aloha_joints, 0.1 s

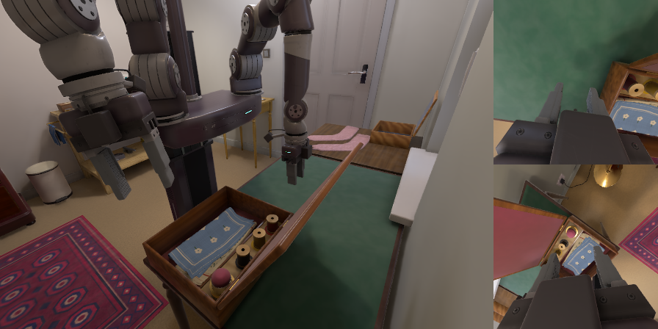R joints 47 -11 47 97 14 44 -11, 310 -402 1098, 16 8 -98, -71 -68 -17, 60. L joints -27 44 16 118 52 -2 -25, 347 51 885, 5 0 -100, 0 -100 0, 43. Torso joints 792. Base. Camera 611 -526 1269, -56 69 -47, 80 60 -6
[-0.464, 0.769, 0.287, 2.060, 0.908, -0.030, -0.444, 0.46, 0.824, -0.188, 0.822, 1.696, 0.250, 0.772, -0.189, 0.64, 0.792, 0.000, 0.000, 0.000]

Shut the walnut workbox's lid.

[-0.372, 0.955, -0.044, 2.236, 0.917, -0.017, -0.540, 0.46, 0.751, -0.151, 0.798, 1.661, 0.285, 0.748, 0.008, 0.64, 0.792, 0.000, 0.000, 0.000]
